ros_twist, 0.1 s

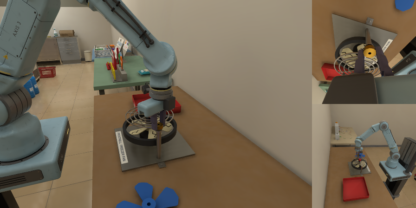R 519 -161 143, 0 0 -100, -89 -46 0, 25. Base. Camera 356 -621 429, 28 87 -41, 95 -31 -2

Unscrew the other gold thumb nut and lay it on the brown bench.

twist: {linear: {x: -0.021, y: 0.012, z: 0.001}, angular: {x: -0.01, y: 0.04, z: 2.15}}
gripper: {position: 0.016}
cmd_vel: {linear: {x: 0.000, y: 0.000}, angular: {z: 0.00}}
